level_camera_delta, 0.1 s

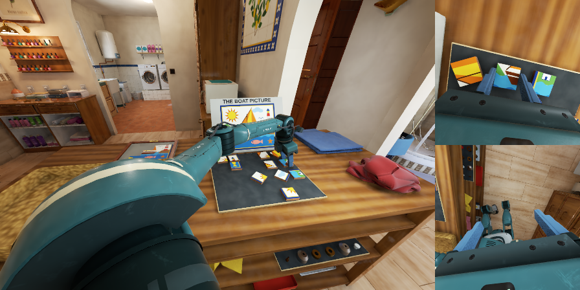R 392 45 -91, 0 100 0, 55 0 -84, 110. L 332 412 566, 32 95 5, 16 0 -99, 49. Base. Head 57 30. Camera 443, 0 50 87, 100 0 0

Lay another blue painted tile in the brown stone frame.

L495481501499499500494 B500500500
